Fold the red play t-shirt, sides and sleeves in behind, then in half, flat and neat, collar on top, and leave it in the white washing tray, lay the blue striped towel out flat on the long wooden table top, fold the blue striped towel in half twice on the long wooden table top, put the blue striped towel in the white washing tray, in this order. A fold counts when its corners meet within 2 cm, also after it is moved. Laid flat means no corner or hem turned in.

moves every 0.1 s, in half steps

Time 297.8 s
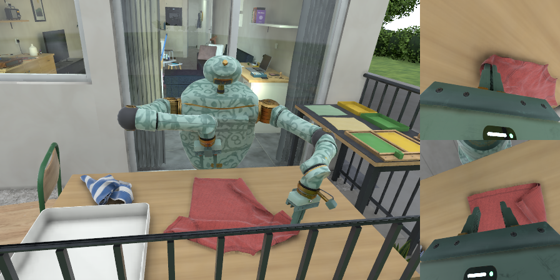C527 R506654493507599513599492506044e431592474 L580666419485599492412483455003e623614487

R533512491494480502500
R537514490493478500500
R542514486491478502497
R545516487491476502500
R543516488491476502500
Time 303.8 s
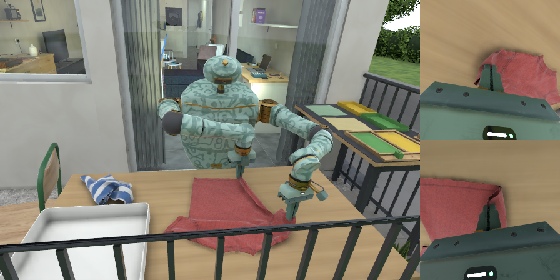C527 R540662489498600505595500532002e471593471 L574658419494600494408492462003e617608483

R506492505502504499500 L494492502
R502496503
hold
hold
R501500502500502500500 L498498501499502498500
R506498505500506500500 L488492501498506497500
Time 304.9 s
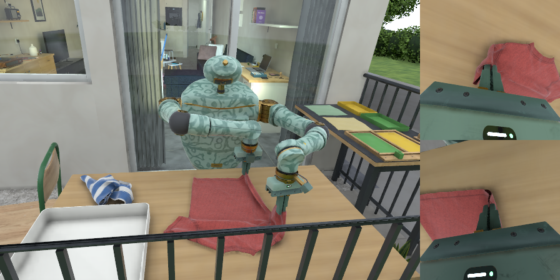C527 R546660493499600507598500518002e478594473 L566652419500600491403498474003e610604480

R521496515503516500500 L448478501493522490500
R514496512503512500500 L447486499495522489500
R502498506502508496500 L447494499494522492500
R492500503501506494500 L444502499492522493500
R482504503501504492500 L440510499492522493500
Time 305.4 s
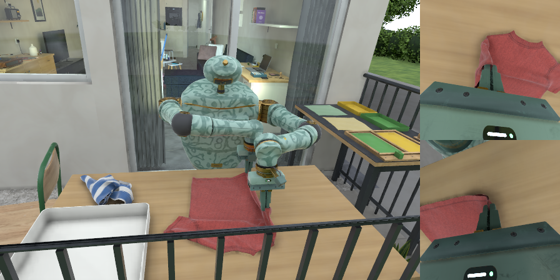C527 R549660495501600509600498506002e479595473 L550649418506599484400506497003e600602476

R477506502501504492500 L438514501492522493500
R470508500500504490500 L438518501494522495500
R470508500499504488500 L440520499494520495500
R471510501502502489500 L447522499494518495500
R476510501501502492500 L454522499494516495500
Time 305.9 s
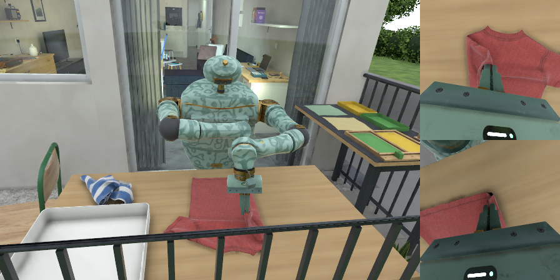C527 R542662495512599509599488503002e467599470 L534654418508597477402512515003e588606473

R478510501500502493500 L463522500495512494500
R481510501499500496500 L467524502495510494500
R484514502501500494500 L468526501494510495500
R487516502501500494500 L470528500494510495500
R486516501499500496500 L473530500496508495500
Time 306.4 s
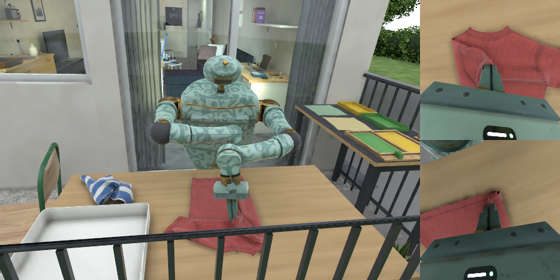C527 R537666495517598510598482502002e460603469 L525661418511595471405518524003e580610473

R486516501500500497500e480520500 L476528501496508495500
R488514501500500497500 L478528501496506495500
R490514503499500496500 L480526500496506495500
R491512502 L484520499
R493508500 L488514501499504498500
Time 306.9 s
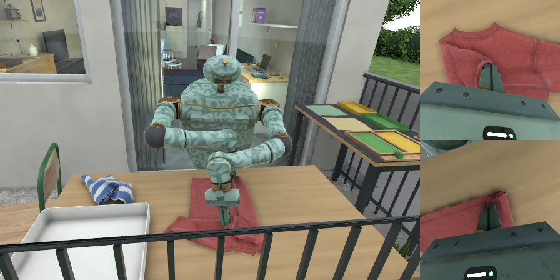C527 R534670495520597509598479503002e455607469 L519668417513594469407523529003e574614473

L494506502
hold
L498498501
hold
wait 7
R498500501 L497500500
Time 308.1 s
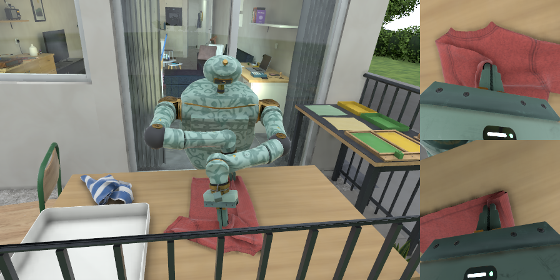C527 R534670495520597509598479502002e454607469 L519669417513594468407523530003e573615473

L493500500
R496500501 L490500500
R496500501 L490498500
R496500501 L491498502
R496500501500500500510 L494498502497500500507
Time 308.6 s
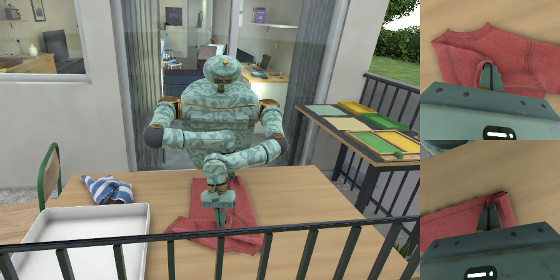C527 R533670495520597509598479503002e454607469 L516670417513594468407523530003e570615474

L496498501
R497498500500500500517 L497498502500500500512
R496496501 L495498504
R494494502 L495494504
R493490500 L496490505
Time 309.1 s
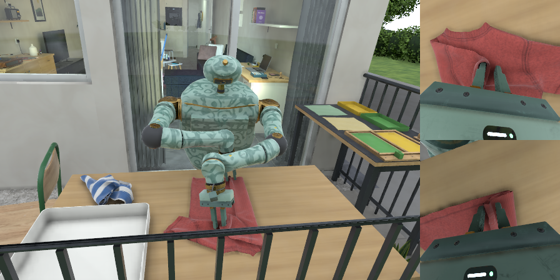C527 R532670495520597510598479502025e452607469 L515669418514594468408524530021e569614474

R493484500500500500504 L496484505500500500504
R490476500501500502500 L496476505
R489470498501500504500 L495470506
R489466498501500504500 L495464506
R490464497502500506504 L495462506500500500504
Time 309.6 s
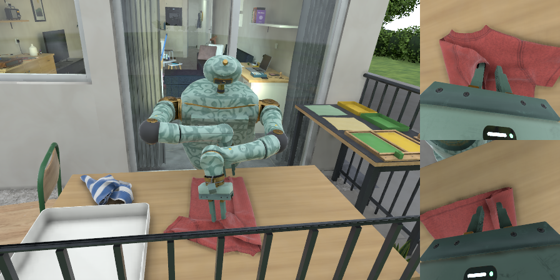C527 R529664495518598510598482502029e450602469 L514663419513594468408523530025e569611473

R490464497502500506500 L495462506
R492466499501500504500 L498466507
R493472500501500504500 L499472506
R493478500 L498478504
R497488500 L498486501
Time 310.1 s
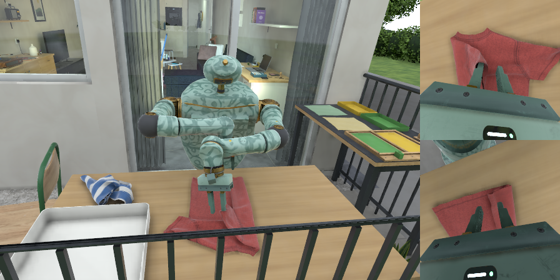C527 R527656494514598511599486502033e449596470 L513655420513594468408524530029e569606473

R498496501500500500503 L498494501
hold
hold
hold
R500498500
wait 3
L504504505501494494500
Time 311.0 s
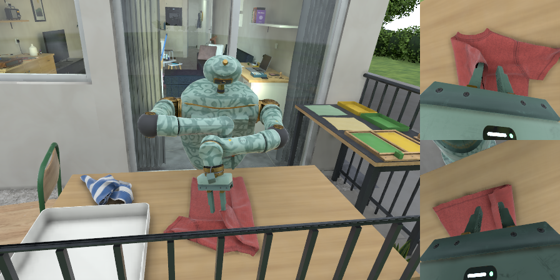C527 R527655494514598511599486502036e449596470 L513654420514594468408524530029e569606473

L506510508505488489500
L507514510507484485500
L508516511507482482500
L507512512507482482500
L505508514508484487500
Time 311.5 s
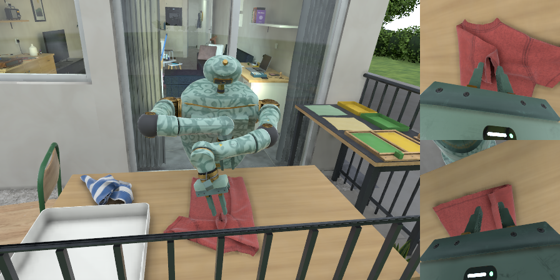C527 R527655494514598511599486502036e449596470 L515658423531592477408536517029e560606475

L505502516506486491500
L503496518507488492500
L500492517508490494500
L499490518508490497500
L501488519508490497500
